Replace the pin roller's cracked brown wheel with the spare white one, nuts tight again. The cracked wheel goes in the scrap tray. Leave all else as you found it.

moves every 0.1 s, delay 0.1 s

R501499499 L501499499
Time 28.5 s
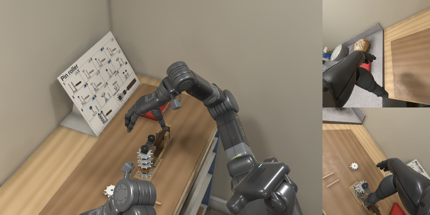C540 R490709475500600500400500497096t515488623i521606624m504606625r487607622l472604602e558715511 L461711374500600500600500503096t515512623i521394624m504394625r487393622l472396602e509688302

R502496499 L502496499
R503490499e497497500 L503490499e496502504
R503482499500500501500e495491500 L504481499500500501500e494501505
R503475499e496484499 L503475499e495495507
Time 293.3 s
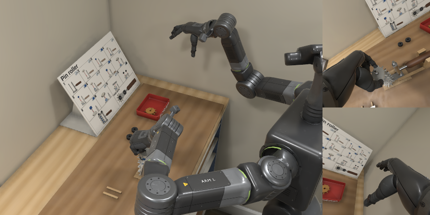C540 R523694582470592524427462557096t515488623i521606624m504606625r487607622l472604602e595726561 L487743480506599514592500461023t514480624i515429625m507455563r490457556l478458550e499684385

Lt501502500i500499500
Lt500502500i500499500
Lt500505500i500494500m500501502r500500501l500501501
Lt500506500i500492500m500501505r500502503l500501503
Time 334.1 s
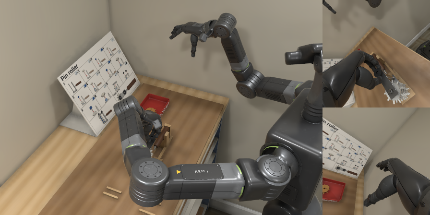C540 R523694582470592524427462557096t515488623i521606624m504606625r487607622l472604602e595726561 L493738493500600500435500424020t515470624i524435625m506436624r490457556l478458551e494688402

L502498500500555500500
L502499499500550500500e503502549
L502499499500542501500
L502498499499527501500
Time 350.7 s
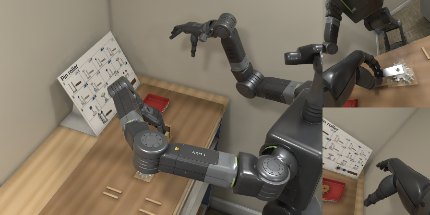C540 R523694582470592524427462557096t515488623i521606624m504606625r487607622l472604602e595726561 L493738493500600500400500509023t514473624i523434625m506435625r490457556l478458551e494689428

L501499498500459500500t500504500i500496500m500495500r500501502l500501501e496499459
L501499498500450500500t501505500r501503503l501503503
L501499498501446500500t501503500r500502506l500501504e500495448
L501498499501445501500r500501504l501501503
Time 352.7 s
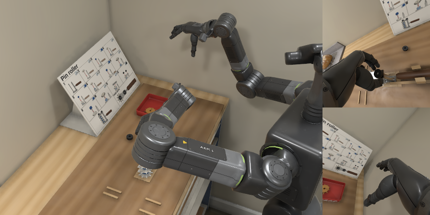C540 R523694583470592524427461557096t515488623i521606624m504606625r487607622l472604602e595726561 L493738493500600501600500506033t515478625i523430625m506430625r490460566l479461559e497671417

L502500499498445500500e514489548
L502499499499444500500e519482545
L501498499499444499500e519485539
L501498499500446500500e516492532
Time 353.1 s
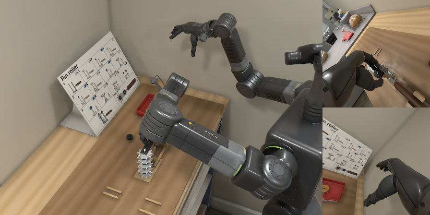C540 R523694583470592524427462557096t515488623i521606624m504606625r487607622l472604602e595726561 L493738493500600501567500574033t515478625i523430625m506430625r490460566l479461559e502667436

L501498499500451500500e514495527
L501499499500459500500e512495520
L500498499500474500500e509495513
hold
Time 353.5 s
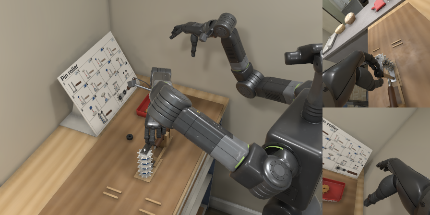C540 R523694583470592524427462557096t515488623i521606624m504606625r487607622l472604602e595726561 L493738493500600500509500600033t515478625i523430625m506430625r490460566l479461559e508664447

hold
hold
hold
Lt500495500i500504500m500504500
L501499499500501499500t500494500i500509500m500505500
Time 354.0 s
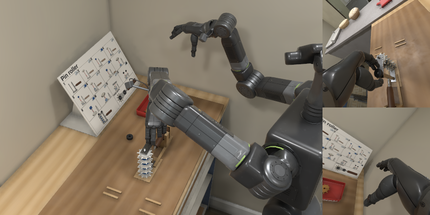C540 R523694583470592524427462557096t515488623i521606624m504606625r487607622l472604602e595726561 L493738493500600500505500600033t515478625i523430625m506430625r490460566l479461559e509663448

Li500504500
L500499499500502500500t500495500i500505500m500505500
Lt500500499i500499500m500505500
L501499499500504500500t501494498i500504499m500502499
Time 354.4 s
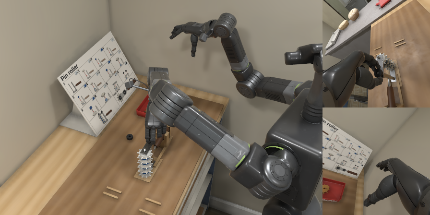C540 R523694583470592524427462557096t515488623i521606624m504606625r487607622l472604602e595726561 L493738493500600500507500600022t515473625i524435626m506436625r490460566l479461559e509663448

L501499499500513500500t502482495i499509497m500506497r500500498l500499498
L501499499501525500500t503474491i498514496m500509495r500500497l501500497
L501499499501537500500i498513496m500510496
L501499498500545500500t502475491i498515495r500500497l501500497e501485484
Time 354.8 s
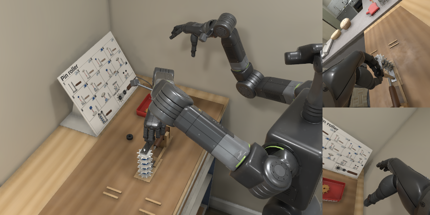C540 R523694583470592524427462557096t515488623i521606624m504606625r487607622l472604602e595726561 L493738493501600500531500595019t516470624i524436625m506437624r490460564l479461557e509662446

L500498498500548501500t502474491i498516495m499511496r500500497
L500498499500548500500t502473489i498517494m499512495l500500498
L500499499500549500500t502472489r500500497l500500498e487501465
L500499499501549500500m500511495l500500498
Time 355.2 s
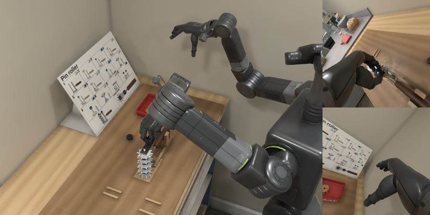C540 R523694583470592524427462557096t515488623i521606624m504606625r487607622l472604602e595726561 L493738493501600500583500555018t515470624i524436625m505438625r490460561l479461555e508656438

L501499499501549500500
L501498499500548500500r500499498l500499498
L501499500500549500500e487515452
L501499500501548500500
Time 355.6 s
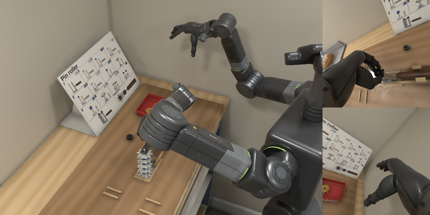C540 R523694582470592524427462557096t515488623i521606624m504606625r487607622l472604602e595726561 L493738493500600500599499489018t515470624i525436625m506438625r490460558l479460552e503658421

L501498499501541500500r499499499l500499499
L501498499501535500500
L501498500500531500500
L501498500500529500500t504472489r500499499l500499500
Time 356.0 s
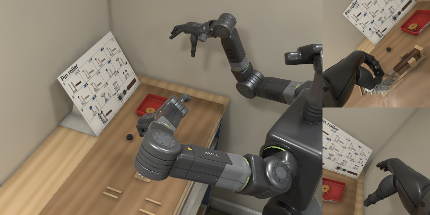C540 R523694582470592524427462557096t515488623i521606624m504606625r487607622l472604602e595726561 L493738493501600500578500438018t515470624i525437625m506438625r490459557l478459551e500665404

L501498500500528501500
L502498500501528500500
L502498500500528500500e498515485
L501498500500529500500
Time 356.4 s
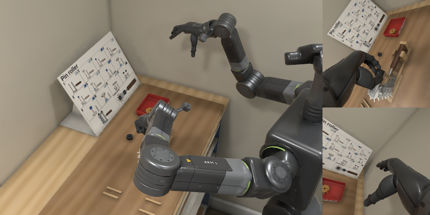C540 R523694582470592524427462557096t515488623i521606624m504606625r487607622l472604602e595726561 L493738493500600500548500412018t519470624i525436625m505439624r490458556l478458551e499670395

L501498500500529500500t498472489i496517494m500508496r500499499
L502498500501529500500
L502498500501529500500t494473490
L502498500500528501500
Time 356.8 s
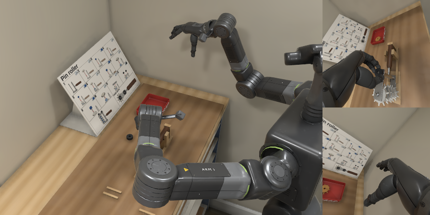C540 R523694582470592524427462557096t515488623i521606624m504606625r487607622l472604602e595726561 L493738493501600500510500400016t522469624i523435626m505440624r490457556l478458551e498676392

L502498500500522501500t491474489i498519493m501507497
L502498500500516500500
L502498500500511500500t488475489
L502499500500499500500
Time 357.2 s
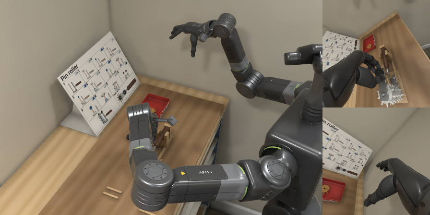C540 R523694582470592524427462557096t515488623i521606624m504606625r487607622l472604602e595726561 L493738493501600500483500401016t524468624i524435626m505440624r490457556l478458551e497681393

Lt487475489
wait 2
Lt487475490i497518494m501507497
Lt489478492i497515495m501506498
Lt495491497i499507498m500502499
